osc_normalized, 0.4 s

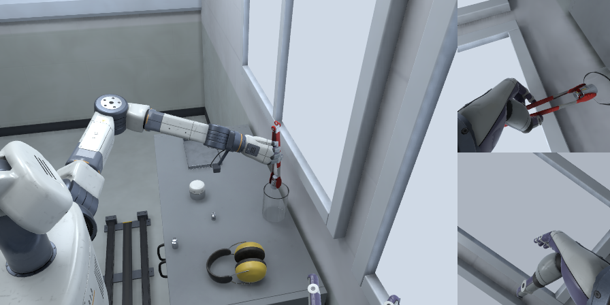R 544 -201 1442, 59 79 17, 78 -61 12, 96, tips 15 -12 123, 21 106 124, 4 106 125, -13 107 122, -28 104 102. L 666 465 1197, 79 46 -42, -50 86 1, 13, tips 15 -25 124, 15 -61 125, 7 -45 63, -10 -42 56, -22 -42 51. Base. Camera 290 -492 1953, 18 79 -59, 98 -22 0

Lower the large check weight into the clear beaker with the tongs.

[0.000, 0.000, 0.000, 0.000, 0.000, 0.000, -1.00, 0.000, 0.000, 0.000, 0.000, 0.000, 0.000, 0.000, 0.000, 0.000, 0.000, 0.000, 0.000, 0.000, 0.000, 0.000, 0.003, -0.003, 0.000, 0.000, 0.000, 0.000, 1.00, 0.000, 0.000, 0.000, 0.000, 0.000, 0.000, 0.000, 0.000, 0.000, 0.000, 0.000, 0.000, 0.000, 0.000, 0.000, 0.000, 0.000, 0.000]
